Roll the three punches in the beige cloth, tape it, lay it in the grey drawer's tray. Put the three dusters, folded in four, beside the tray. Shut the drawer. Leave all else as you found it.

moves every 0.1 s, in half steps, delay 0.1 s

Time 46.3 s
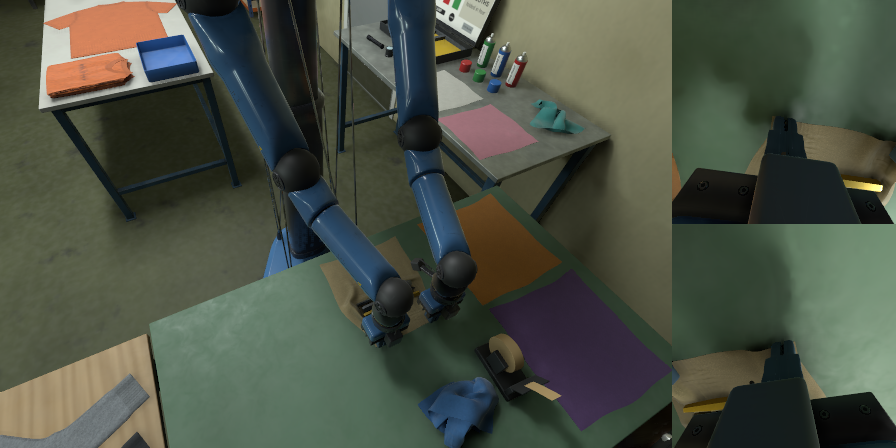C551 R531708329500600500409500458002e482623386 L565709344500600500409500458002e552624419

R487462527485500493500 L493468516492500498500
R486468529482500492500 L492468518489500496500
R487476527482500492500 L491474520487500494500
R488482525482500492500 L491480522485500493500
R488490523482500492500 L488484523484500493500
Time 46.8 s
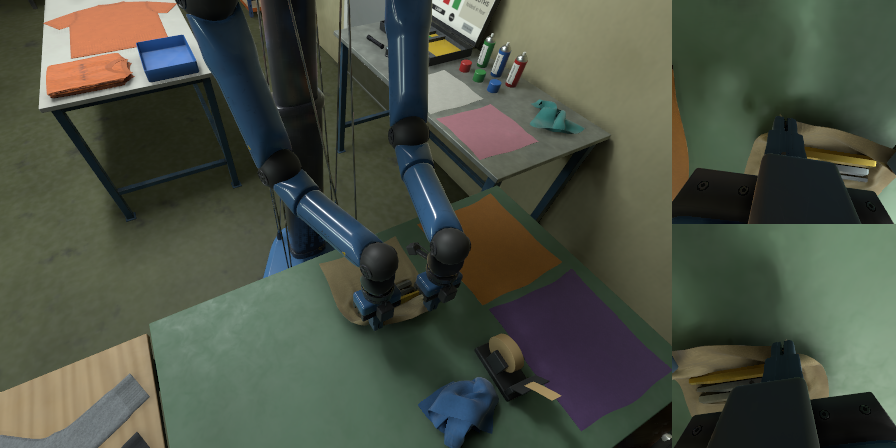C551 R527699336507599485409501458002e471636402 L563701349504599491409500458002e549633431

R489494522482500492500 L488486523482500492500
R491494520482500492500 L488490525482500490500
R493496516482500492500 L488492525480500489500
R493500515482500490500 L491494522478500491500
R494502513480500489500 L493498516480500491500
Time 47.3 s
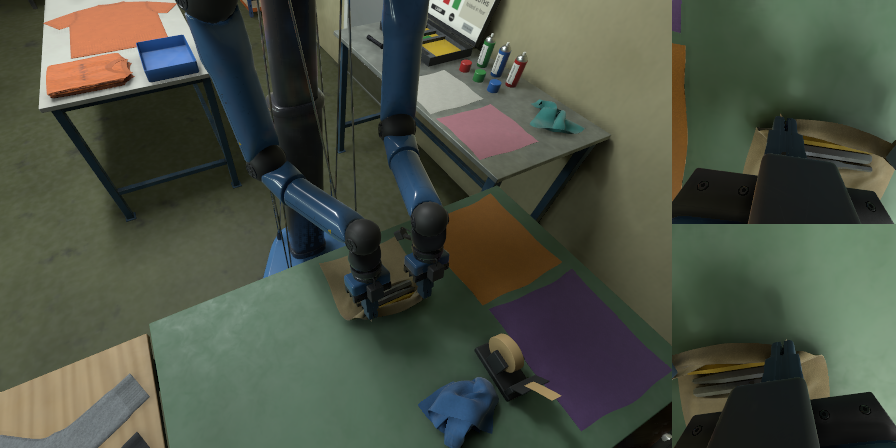C551 R525698341515594468409500458002e461642415 L560698356512595473409500458002e545641449

R494502513480500491500 L493502515480500489500
R494502511482500492500 L493502515478500491500
R494504511482500492500 L494504513478500491500
R494506511482500492500 L494504513480500489500
R496506511482500492500 L494506513480500489500
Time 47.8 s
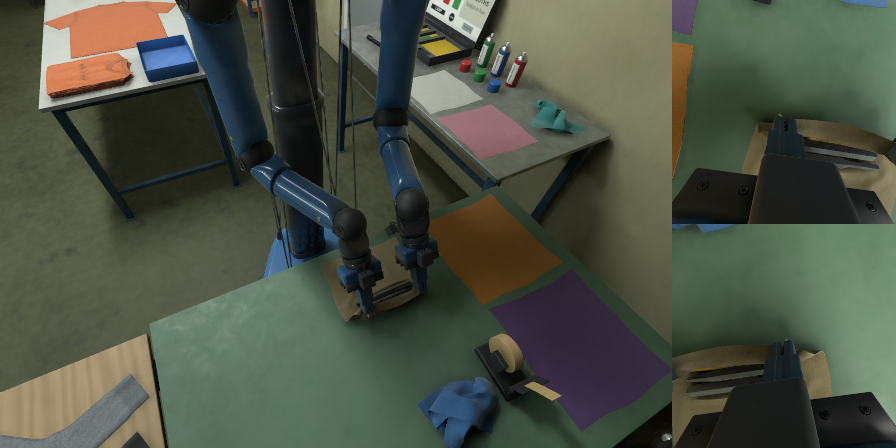C551 R523699344522585452409500458002e452645425 L558698359521587455409500458002e543645465

R494506511482500490500 L494506511478500491500
R495506509482500490500 L494508511478500491500
R498508508480500491500 L497508510478500491500
R498510508480500491500 L498510508480500491500
R496508507482500492500 L498510508480500489500
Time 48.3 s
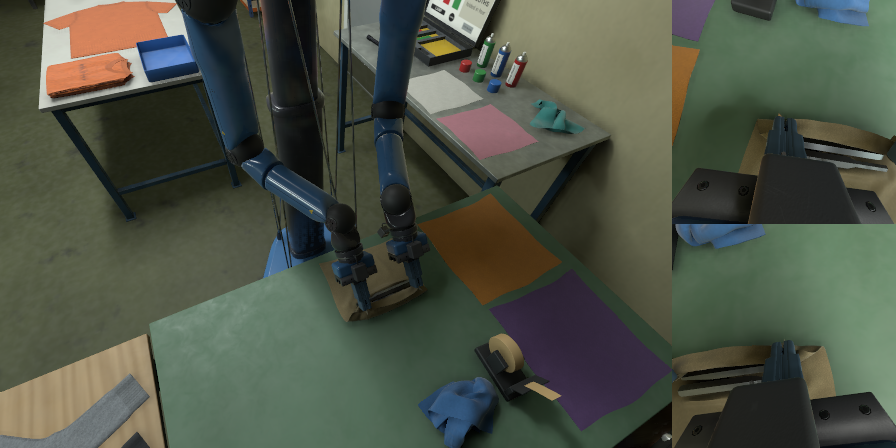C551 R522701347529573438409500458002e444646432 L557700362528574438409500458002e542646477

R496506505485500493500 L496508505484500493500
R499506504491500495500 L496506505487500494500
hold
R500500500498500499500 L499500502498500499500
hold
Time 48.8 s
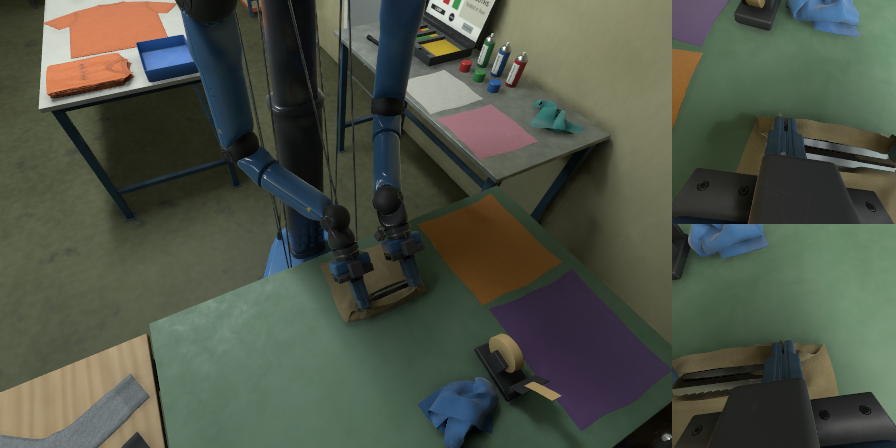C551 R522702348532565431409500458002e441646435 L556702363532564431409500458002e542646482

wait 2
R497500501500500500510
R497500501500500500508
R496498501500500500516
R492498504
R490500505500500500516 L500500500
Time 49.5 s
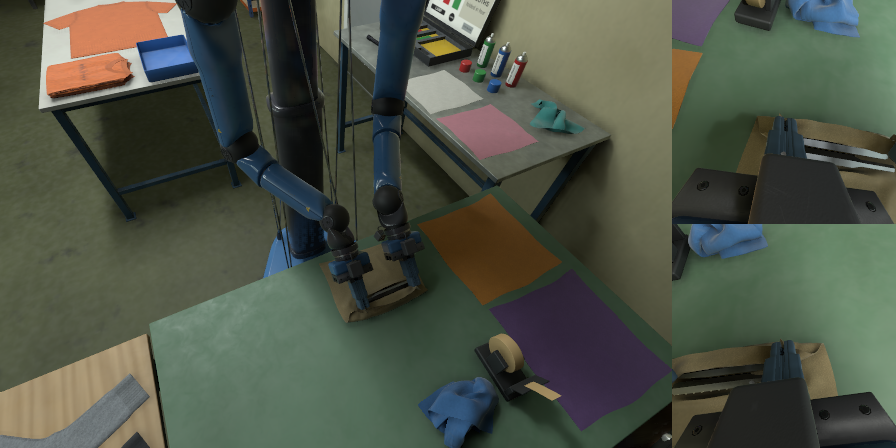C551 R521702348532565431409500458009e440646435 L556702363532564431409500458002e542646482

R489500507
R491500510500500500517
R490500511
R492500512
R492500512
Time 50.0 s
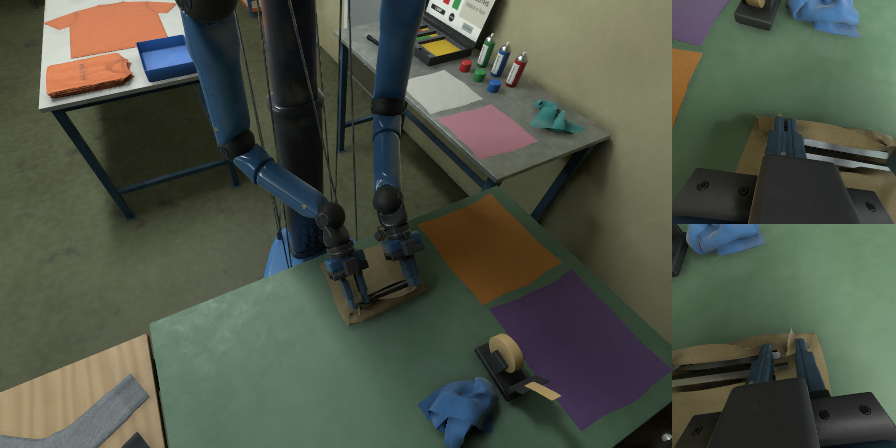C551 R519702350532565431409500458027e438645437 L556702363532564431409500458002e542646482

R492500512
R492500512
R494500513500500500503
R494500513
R494500511
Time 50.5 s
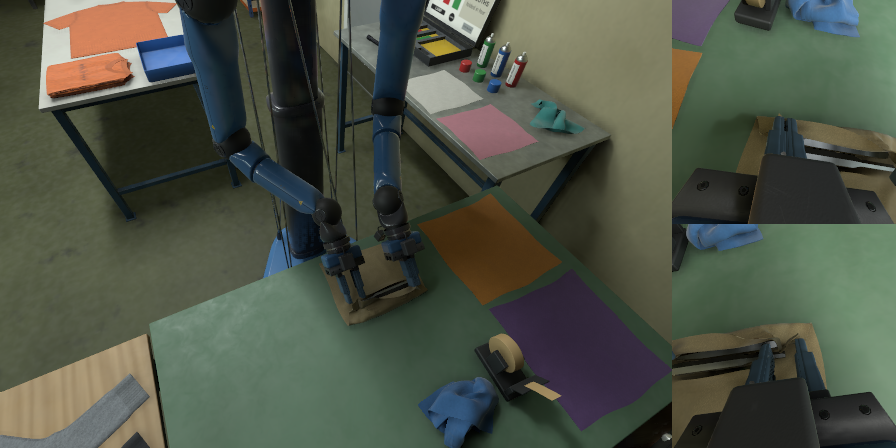C551 R517702353532565431409500458027e435645439 L556702363532564431409500458002e542646482

R496500507
hold
hold
hold
hold
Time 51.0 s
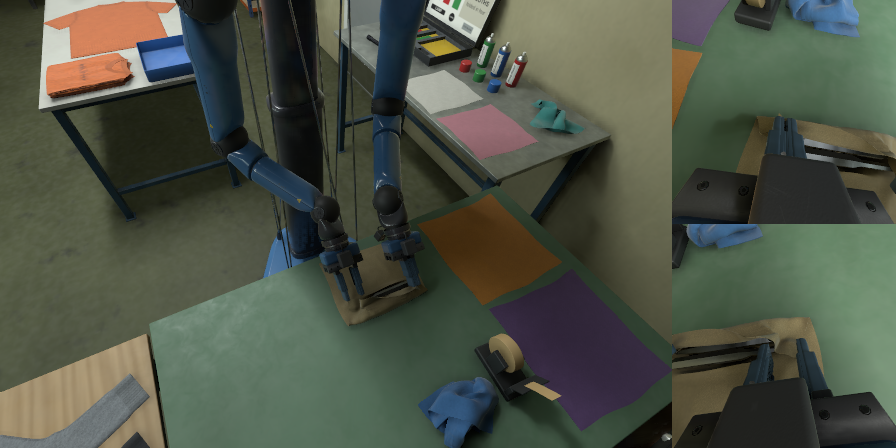C551 R516702355532565431409500458030e433645440 L556702363532564431409500458002e542646482

hold
L501498503500500500508
L503498505500500500516
L504500508
L501500509500500500520
L500500513
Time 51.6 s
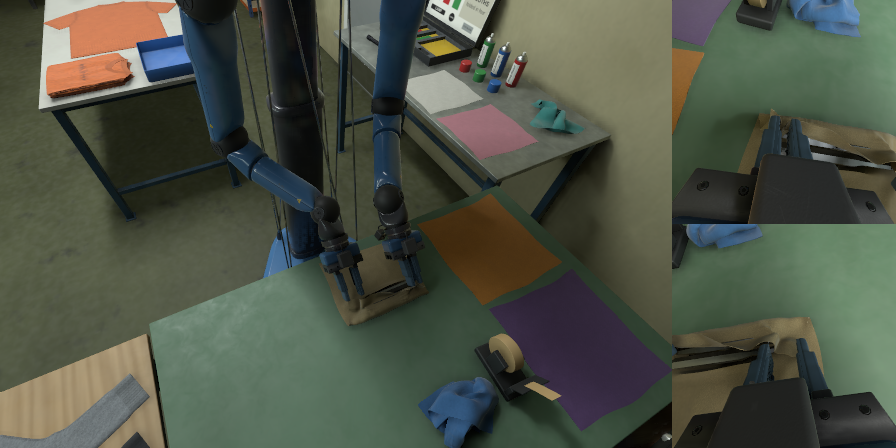C551 R516702355532565431409500458030e433645440 L556702364532564431409500458018e542646483

L499500515
L499500515
L498500514500500500503
L496500513
L494500513
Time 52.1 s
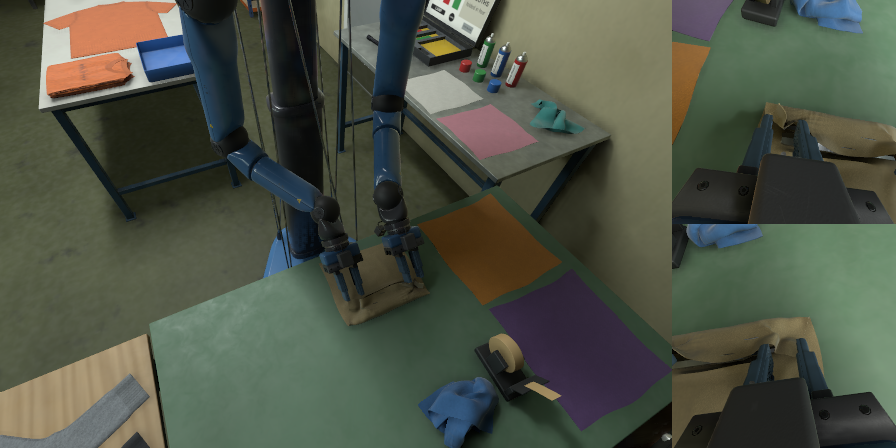C551 R516702355532565431409500458030e433645440 L556702368532565431409500458027e543645486

L494500513
L496500513
L496500513
R500498500500500500504 L496500513500500500503
R502496501502500501500 L498498514506504500500
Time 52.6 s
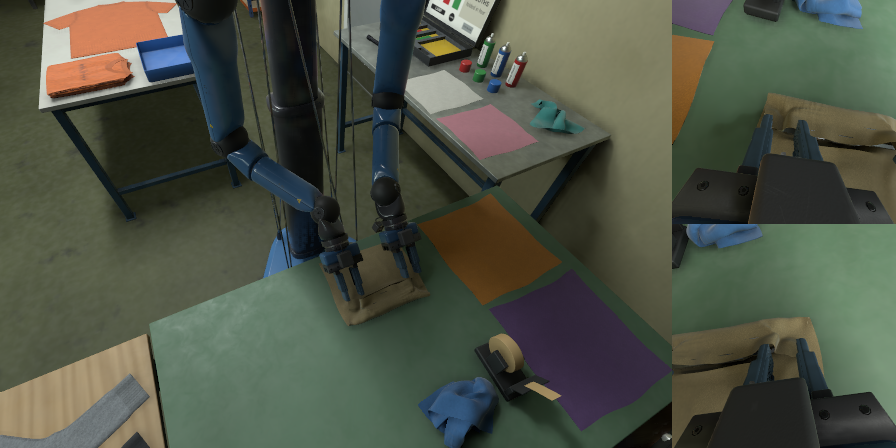C551 R516702355532565431409500458030e433645440 L555702372532564431409500458027e543645490

R502494501506500502512 L500492513511508497504
R503488499507500504500 L502486513518510497500
R503484499509500505520 L501484517525514495504
R504484499511500506500 L500482519527516496500
R504484501513500506508 L501482521527518496500
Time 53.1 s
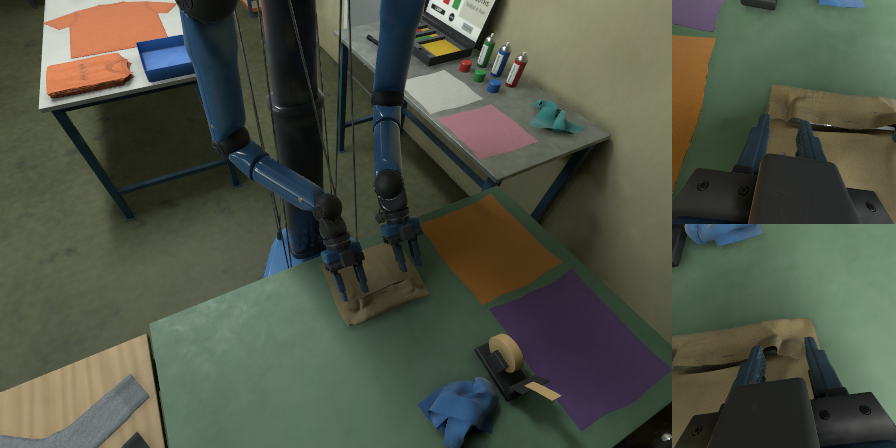C551 R516700355531569434409500458050e435645439 L555699376528573437406507466034e543645491

R502484501511500506500 L501486521525520495500
R503486499511500506503 L502490520522520497500
R506490496511500504500 L504494520518522497500
R511494493511500504500 L504498520516526497500
R512496489511500506500 L506502521514528496500
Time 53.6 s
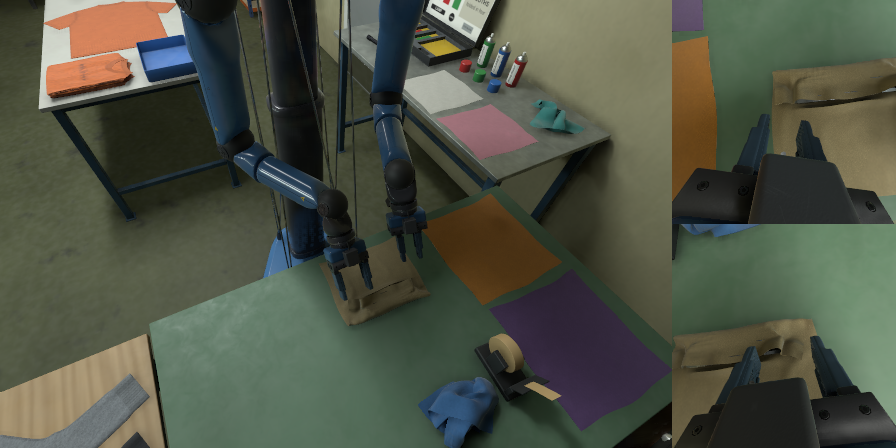C551 R517696354527577442409501458061e438646437 L555696381520584449402516487034e542645491

R513498487511500506504 L506500519514528496500
R513500487511500506500 L504500520514528496500
R512500489511500506500 L504500520514528496500
R513498487511500506500 L506500521514528496500
R513500487511500506503 L506500521513528498500
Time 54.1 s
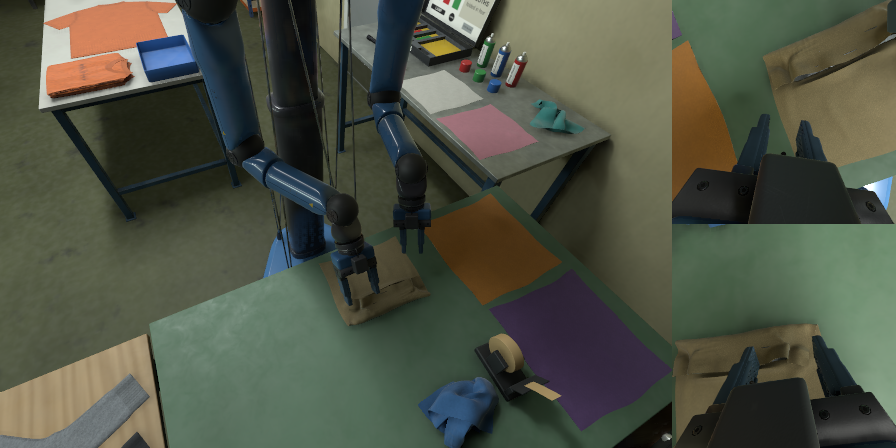C551 R521696351523584451409500458065e445646431 L557696387511590457403519516034e540645492

R513500487511500506500 L506500521515526499500
R512498489511500506500 L506500521516526497500
R513498487511500504500 L506500521514528496500
R513500487513500504504 L506500521514528496500
R512500489513500506500 L506500521514528496500
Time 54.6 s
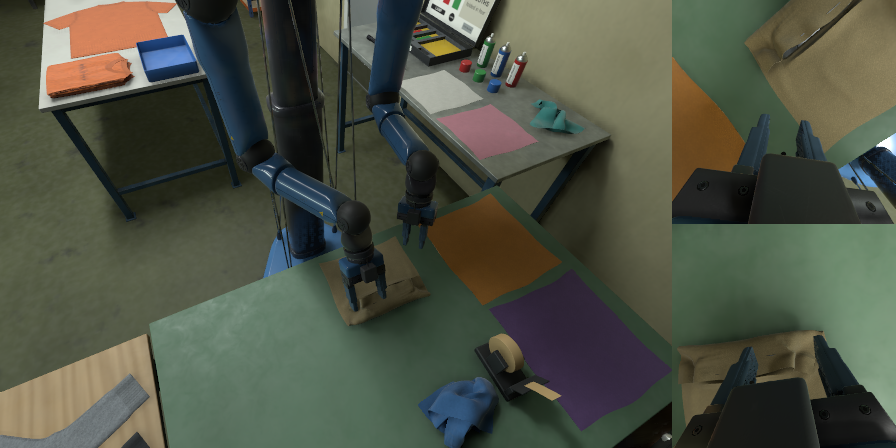C551 R524696348519590460409500458068e453645424 L558696393503595467412518543034e539645490

R512498489511500506500 L506500521514528496500
R513498487511500506500 L506500521516528497500
R513498487511500506504 L505498523516526497500
R512498489511500506500 L507498523513526498500
R512498489511500506500 L508500521513528498500
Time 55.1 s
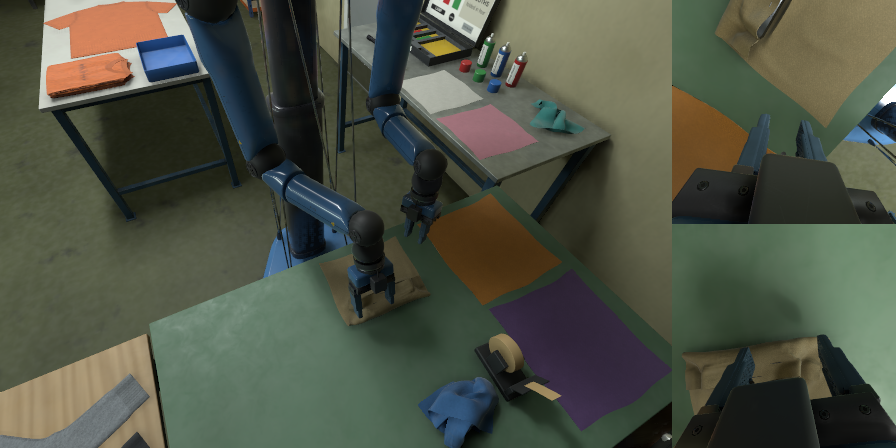C551 R528696344514594470409500458076e461643416 L560696399499598481427513567034e539645487

R513498487511500506500 L508500521514528496500
R513498487511500506503 L508500521514528496500
R512498489511500504500 L508498521514528496500
R512498489511500504500 L506498521514526496500
R509498490507500504500 L505500518511520497500
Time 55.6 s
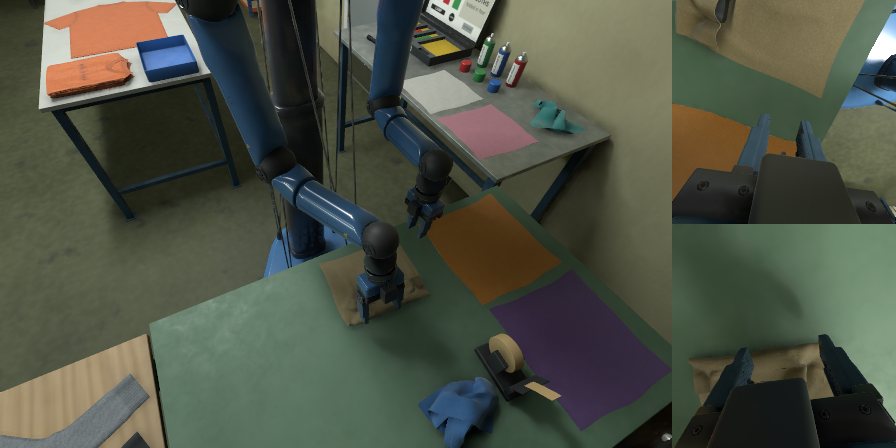C551 R531695341510598480409500458079e468639408 L562696404499600493448505585034e540645484

R506496494505500504500 L504500514509514499500
R503498499 L502500507504508499500
hold
hold
L500498500
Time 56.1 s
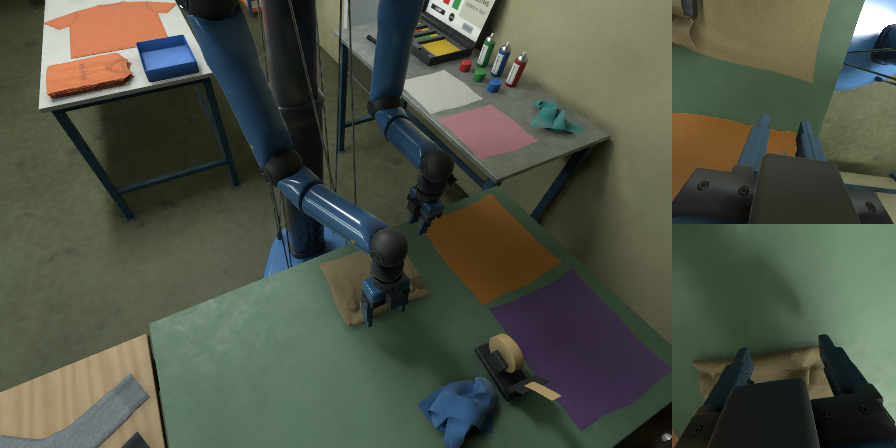C551 R533695340507599485409500458079e472637405 L563696407500600500458500591034e540646483

hold
hold
R507504511504500501500
R513510523510500503500
R522514537513500506500
R527518545515500507500
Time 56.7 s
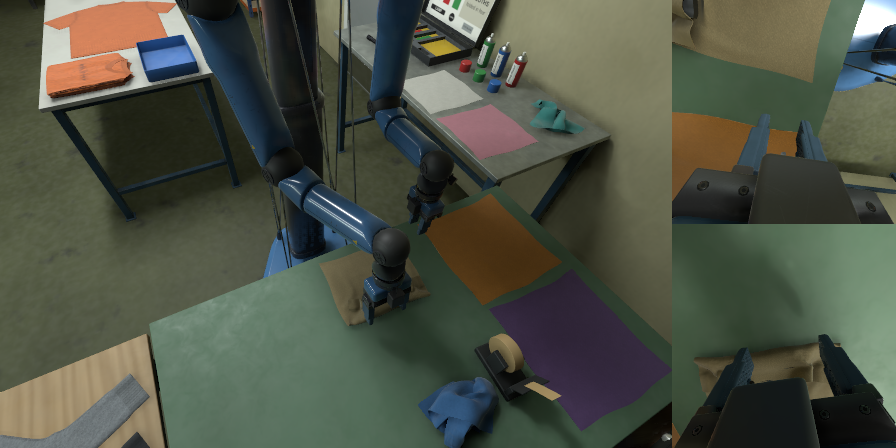C551 R534696342506599488409500458079e473636404 L563696407500600500458500591034e540646483

R529522547516500507500
R524526543515502507500
R513528530
R505526516502500501500
R502514507
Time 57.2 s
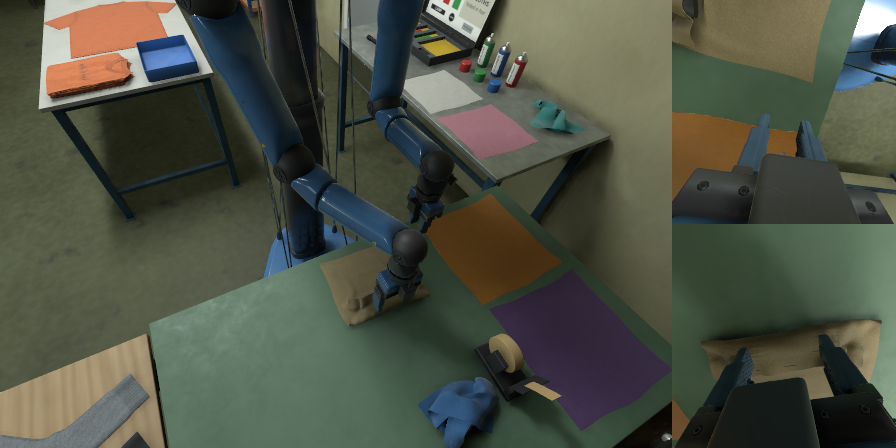C551 R540703353500600500409500459079e479633403 L563696407500600500458500591034e540646483

hold
hold
hold
R500502500
R500504500
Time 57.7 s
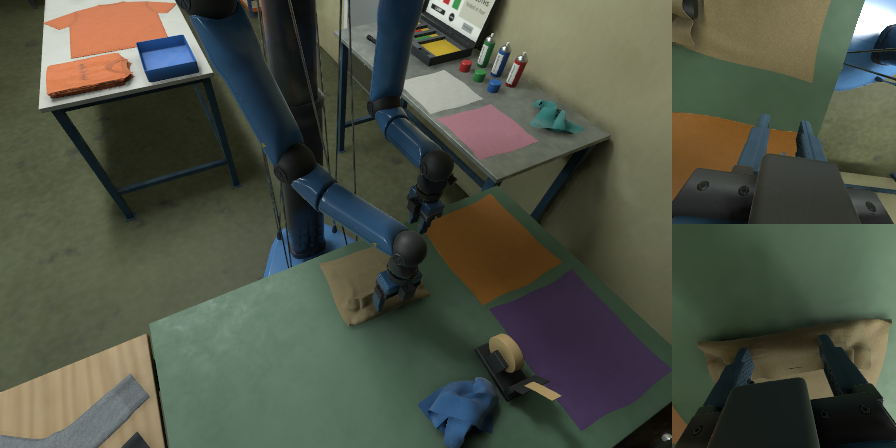C551 R541705354500600500409500459079e479633404 L563696407500600500458500591034e540646483

R500504500
R498504499
R498506499
R499506502
R499504502
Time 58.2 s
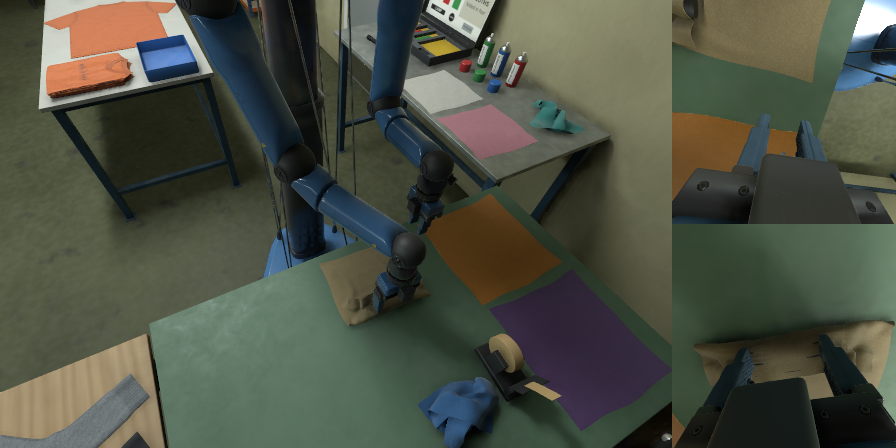C551 R540706354500600500409500459079e479633403 L563696407500600500458500591034e540646483

hold
R498504506
R497504510
R494506513
R494506513
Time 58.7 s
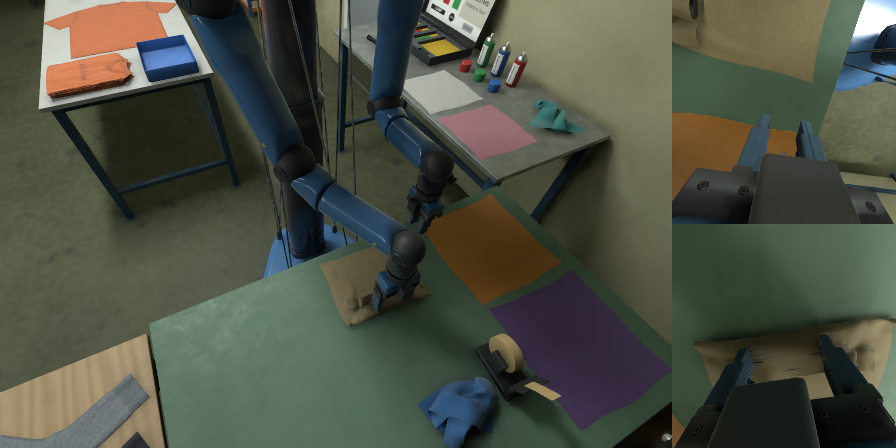C551 R540706355500600500409500459079e479634404 L563696407500600500458500591034e540646483

R493506515
R491506514
R491506514
R494506513
R494506513
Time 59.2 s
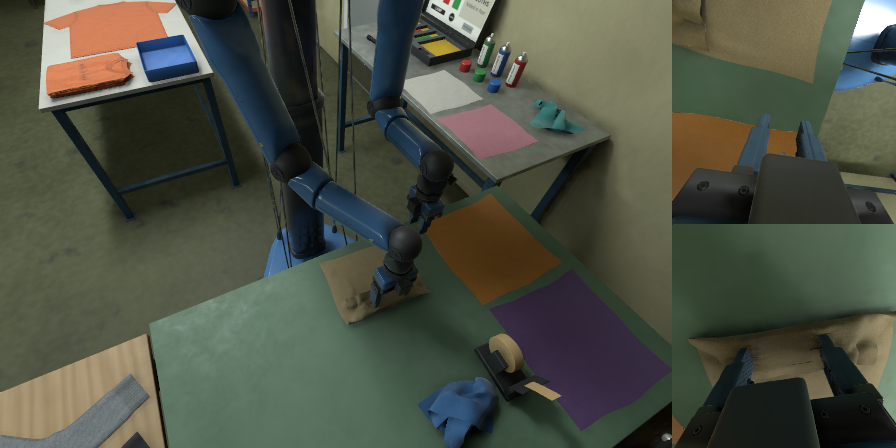C551 R539706357500600499409500459079e477635407 L563696407500600500458500591034e540646483

R491506514
R491506514
R491506514
R493506515
R493504515
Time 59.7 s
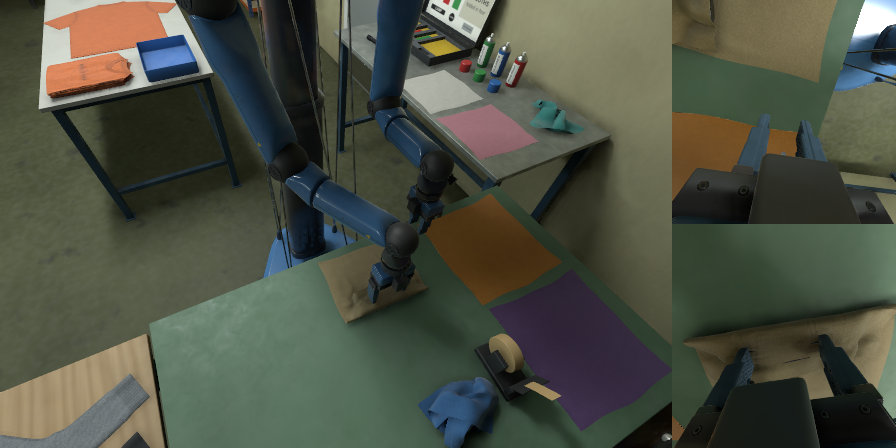C551 R538706360500600499409500459079e475637409 L563696407500600500458500591034e540646483

R492506512
R494506513
hold
hold
R497504503
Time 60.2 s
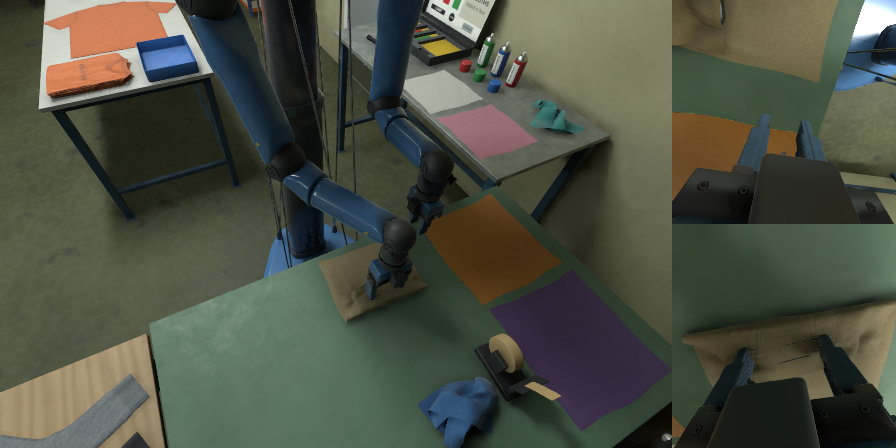C551 R537706363500600499409500459079e473638411 L563696407500600500458500591034e540646483

hold
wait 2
R497502503
R495488503503500499500 L498500499
R494474504504498499497 L496500499
R487470506503490499500 L494500500
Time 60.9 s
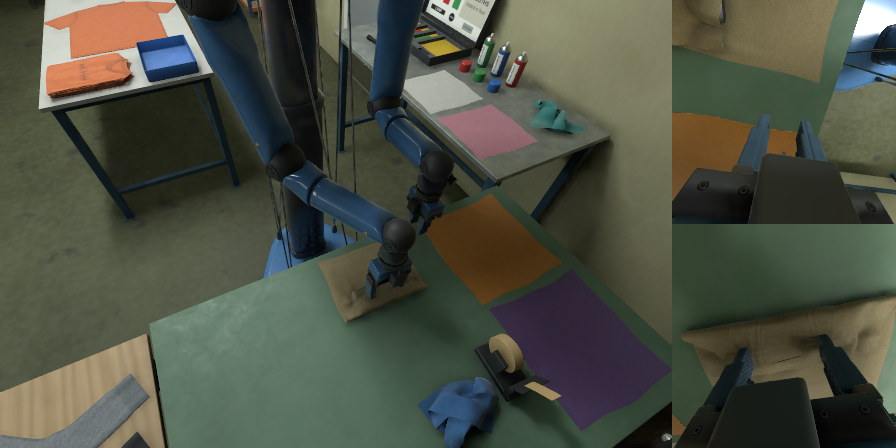C551 R536705363500600500409500458079e473638411 L563696407500600500458500591034e540646483

R479476508500480500495 L493500502
R474486510500472500500 L493500502
R471494512500470500496 L494500500
R471498512500470500500 L494502500
R469498511500470500497 L494502500
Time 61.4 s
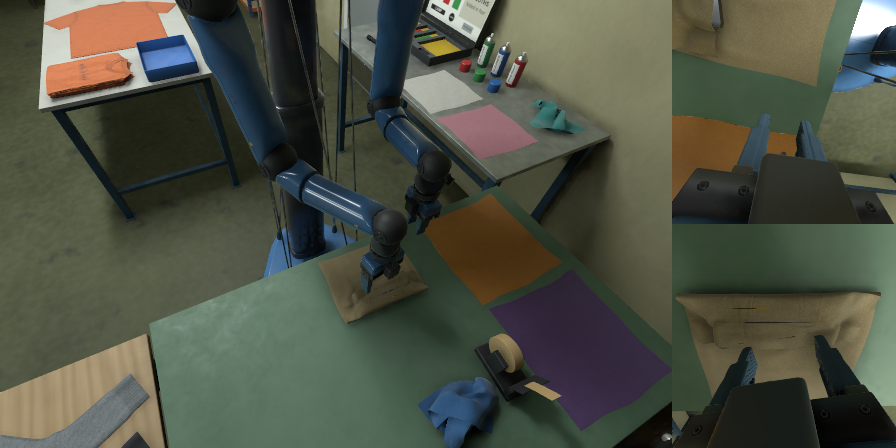C551 R531700365501600501419501442070e467641414 L561696407500600500458500591034e540646484

R469498511500470500500 L494500500
R471498512500468500496 L491500501
R470498513500468500500 L491500501
R470498513500470500497 L494500500
R471498512500470500500 L494500500
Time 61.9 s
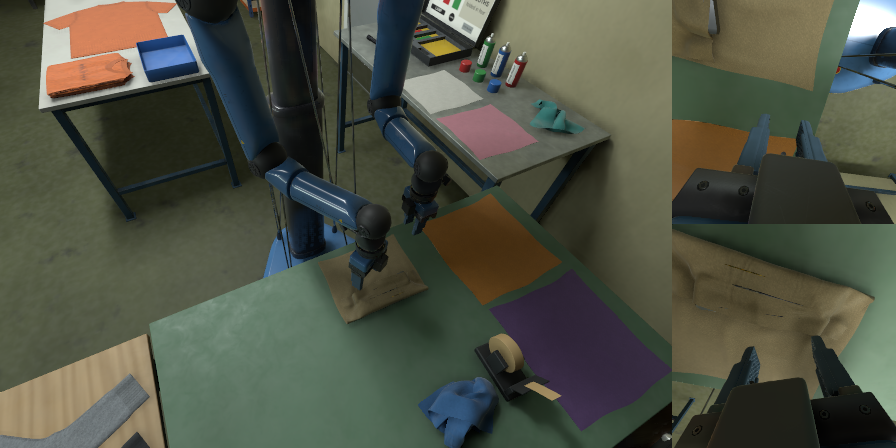C551 R522700369501600501440501420063e460643419 L559696407500600500458500591034e540645485

R471498512500470500497 L494502500
R471496512500470500500 L494502500
R469498511500468500496 L493500502
R469498511500468500500 L493500502
R470498513500470500497 L492500499
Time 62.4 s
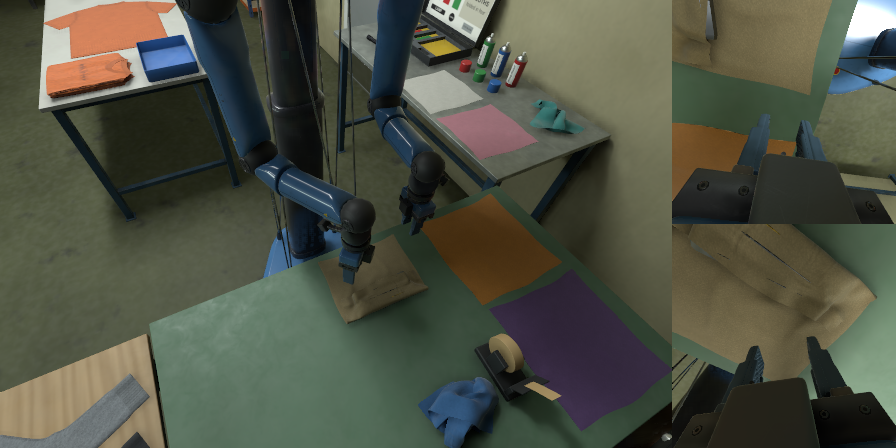C551 R514699372501600501465501406053e454645424 L558697407500600500458500591034e540645485

R471498512500470500500 L492500499
R471498512500470500496 L494500500
R469498511500470500500 L494500500
R471496512500470500497 L494500500
R471496512500470500500 L494500500
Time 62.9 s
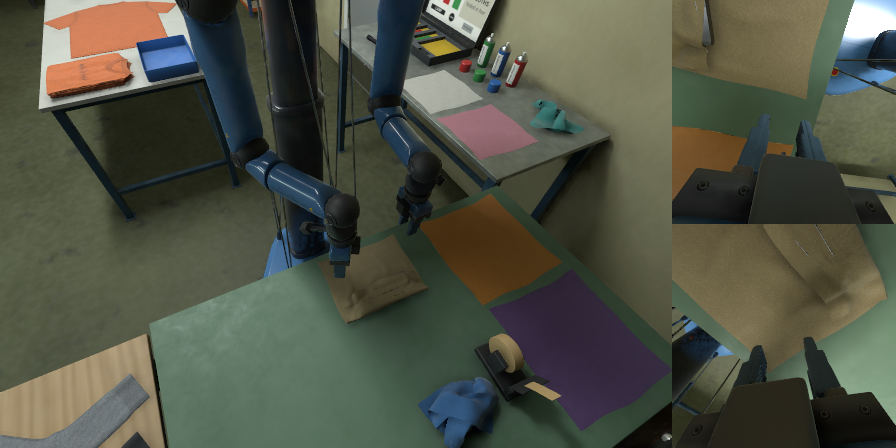C551 R506698375501600501494501400046e448646429 L556697407500600500458500591034e540645486

R471498512500468500496 L494500500
R468498513500468500500 L494502500
R468498513500470500497 L492502499
R471498512500470500500 L492500499
R471498512500470500500 L494500500
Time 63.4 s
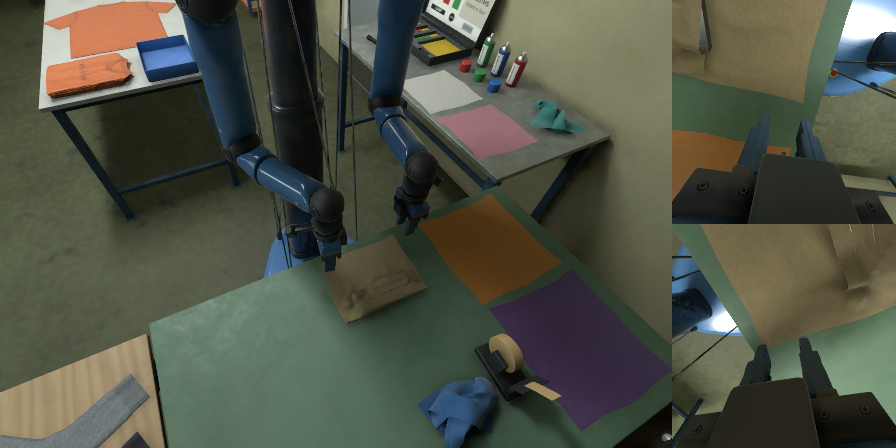C551 R498698378501600502524501403036e442646434 L554697407500600500458500591034e540645486

R476498509500476500500 L496500501
R483498507500484500500 L496500501
R493498502500492500500
R497500501499498502497
R500500500499500502497
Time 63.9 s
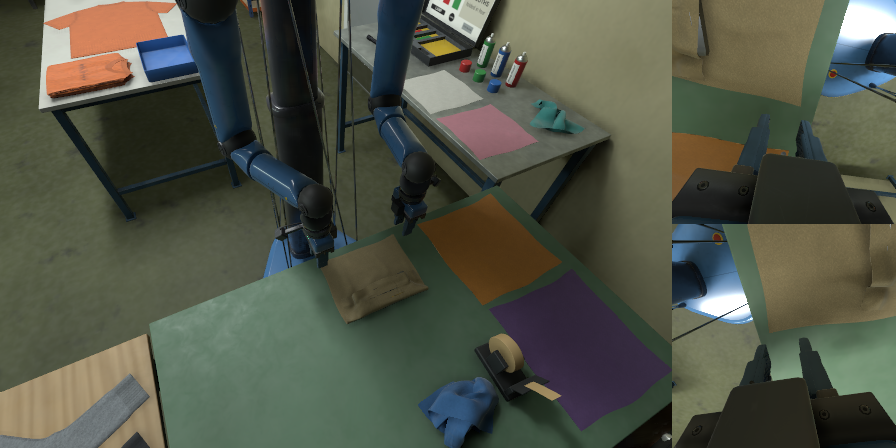C551 R492697381501600502542501409036e438645438 L552697407500600500458500591034e541645486

R500500500500500500497
R500500500500500500497
hold
hold
R511510506 L489510494
R522522511498500499495 L478522489500500500494
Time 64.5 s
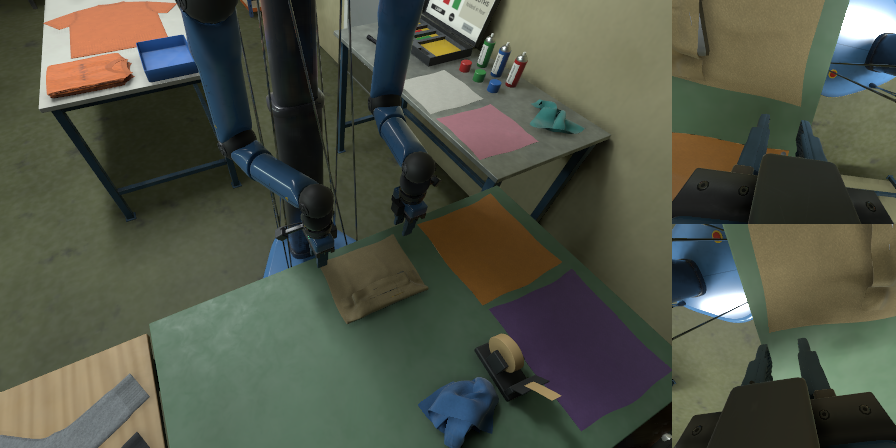C551 R492697381500600501542501409033e438645438 L552697407500600500458500591034e541645486

R532534517 L466534483
R538544519498500499500 L458544480
R529542514 L471544486
R513534506 L487534494
R504518501 L497518497500500500500
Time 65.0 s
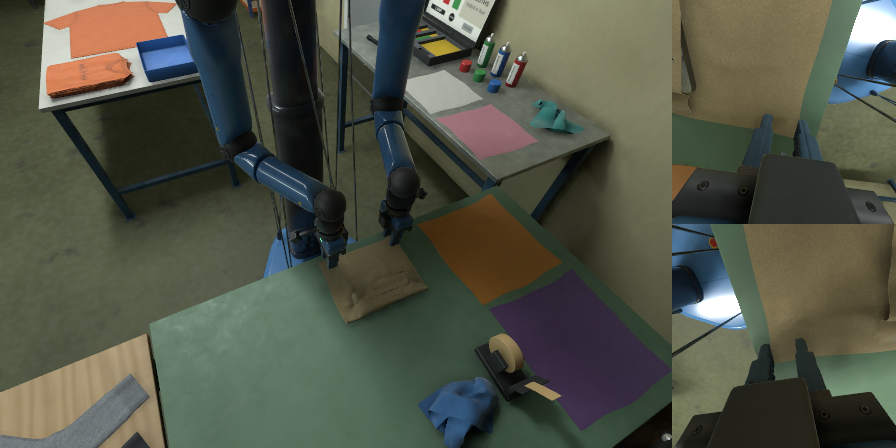C551 R500707384500600500542500409028e439646436 L544707404500600500458500591028e542646483

L500506500
R500500500
hold
hold
hold
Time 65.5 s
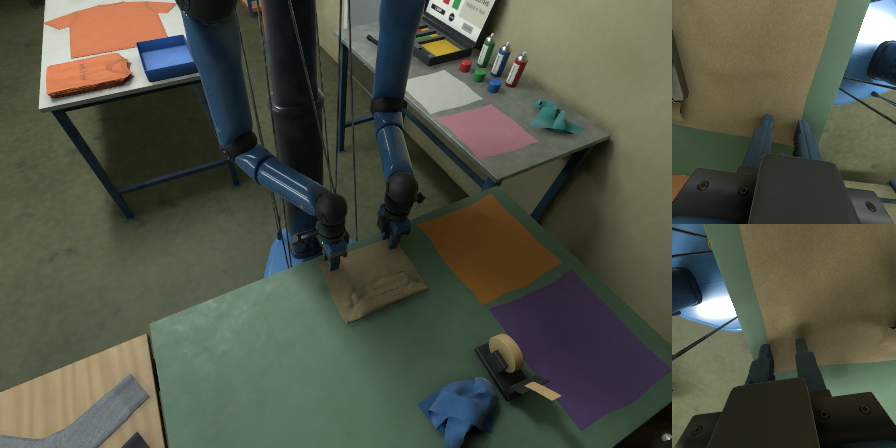C551 R501709384500600500542500409028e440646436 L544710403500600500458500591028e542646483

L500500500
R499502502 L500502500
R499504502 L500504500
R500506500 L500504500
R500506500 L500504500
R500504500 L500506500
R500506500
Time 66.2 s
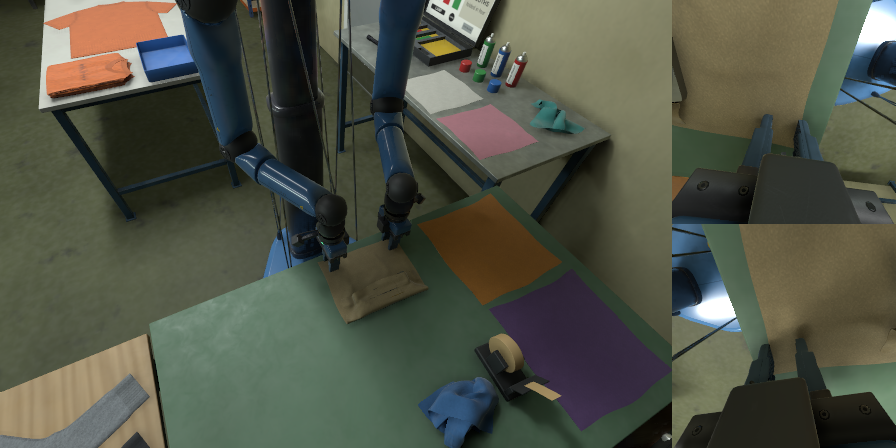C551 R501710385500600500542500409028e440646436 L544710403500600500458500591028e542646483

hold
R501504498500500500494 L500504500500500500494
L501504498
R501504496500500500490 L501504496500500500490
R502504494 L501506496
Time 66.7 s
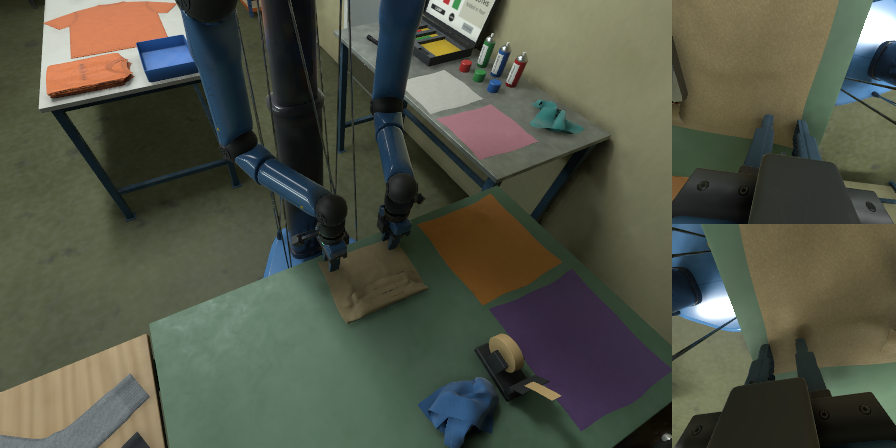C551 R501710385500600500542500409028e440646436 L544710403500600500458500591019e542646482

R502504494500500500490 L503504497500500500495
R502504494500500500494 L503504497
R502506494498500499491 L503504497500500500496
R502504494 L504504495
R501504496500500500497 L504506495500500500497
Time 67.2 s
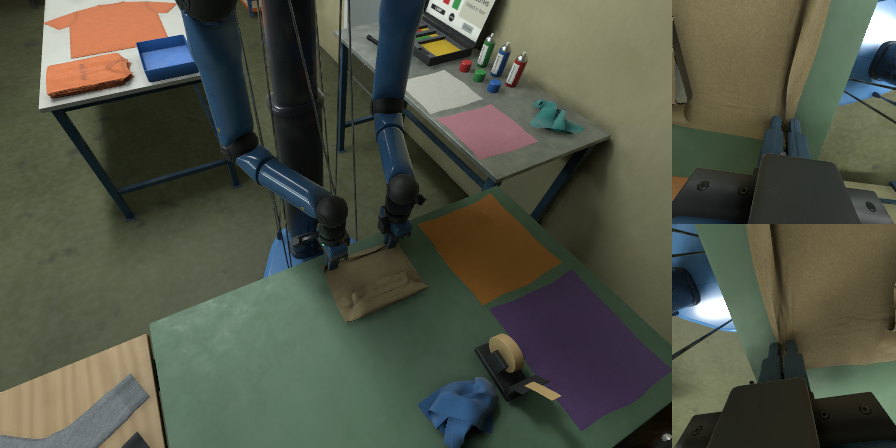C551 R501710383500600500542499409008e441646435 L545710402500600500458500591009e542646482

R502504494
R502506494 L503504497
R502506494
L503506497
hold
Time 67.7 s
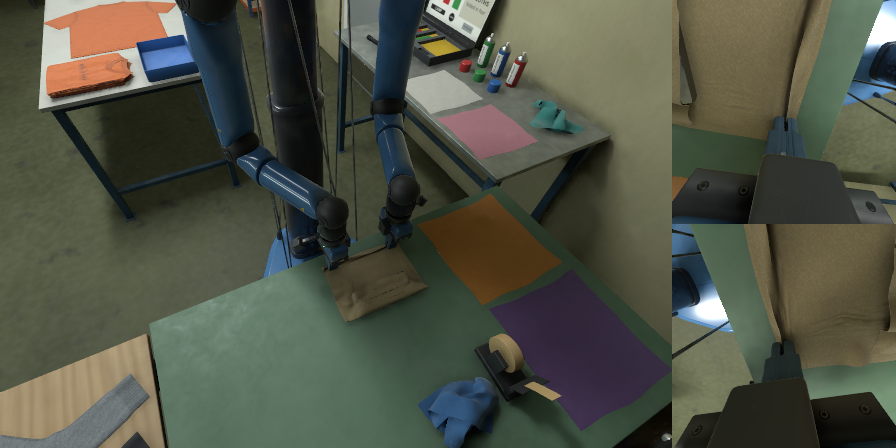C551 R502710382500600500542500409002e441646435 L545710401500600500458500591002e542646480

R501506498
L501504498
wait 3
R501496496 L503496499
R502484494 L503484497
R503468490 L504470493500500500495
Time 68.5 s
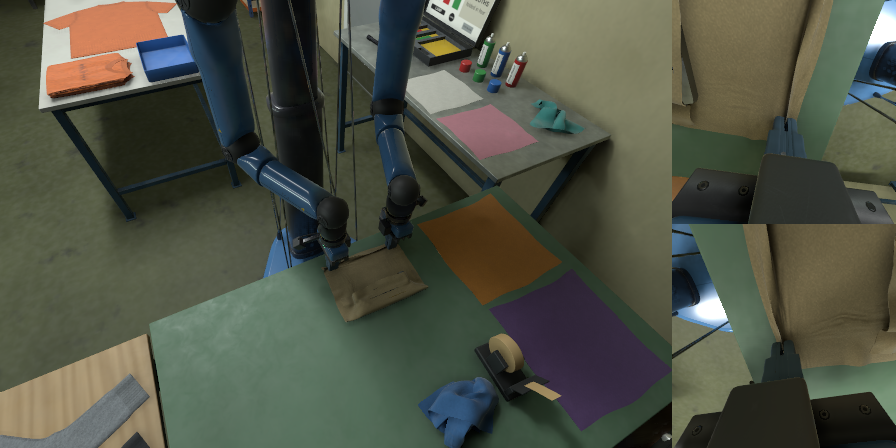C551 R502710382500600500542500409002e441646434 L545710401500600500458500591002e542646480

R504458489 L505460491
R504456487 L508456490
R507458484 L509458486
R509460478 L511462480
R511462474 L512464477
